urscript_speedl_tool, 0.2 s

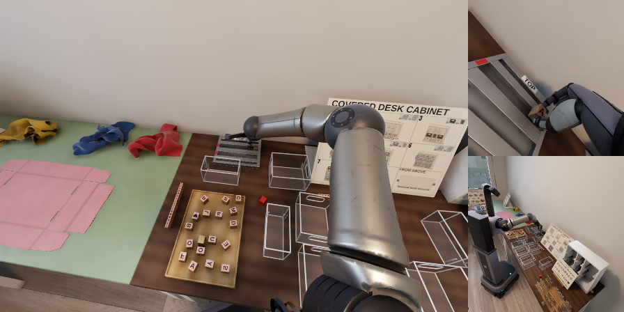R 65 566 558, 0 100 3, 15 -3 99, 9, tips 12 24 104, 13 54 105, 6 38 53, -9 35 47. Base. Head -20 49. Camera 612, 0 76 65, 100 0 0

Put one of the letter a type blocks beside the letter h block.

speedl(in_tool([-0.015, -0.001, 0.019, 0.00, 0.00, 0.02]), a=5)
rq_move(255)
set_thumb([0.000, 0.000, 0.000])
set_index([0.000, 0.000, 0.000])
set_middle([0.000, 0.000, 0.000])
set_ring([0.000, 0.000, 0.000])
set_base([0.000, 0.000, 0.00])
set_head([0.00, 0.00])
